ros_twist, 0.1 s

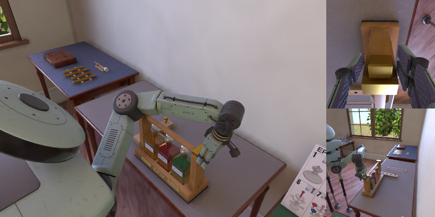R 641 -121 1010, 1 26 -97, -100 4 0, 52. Base. Camera 73 -469 1692, 57 59 -57, 72 -70 -1

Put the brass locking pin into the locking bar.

twist: {linear: {x: 0.005, y: -0.001, z: 0.010}, angular: {x: 0.00, y: 0.00, z: 0.00}}
gripper: {position: 0.052}
cmd_vel: {linear: {x: 0.000, y: 0.000}, angular: {z: 0.00}}
